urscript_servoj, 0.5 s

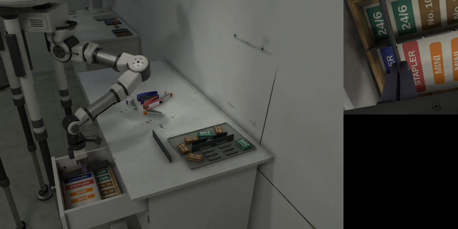R joints 9 84 120 124 113 73 -167, 374 -321 65, 6 3 -100, 47 -88 0, 2. Torso joints 610. Base. Camera 843 -1331 942, -8 86 -50, 100 9 0
servoj([0.1514, 1.4732, 2.0952, 2.1643, 1.9791, 1.2694, -2.9149])
rq_move(250)
set_torso([0.610])
set_base([0.000, 0.000, 0.0000])

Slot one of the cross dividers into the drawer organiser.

servoj([0.1250, 1.4635, 2.1031, 2.1638, 1.9887, 1.2358, -2.8917])
rq_move(254)
set_base([0.000, 0.000, -0.0001])
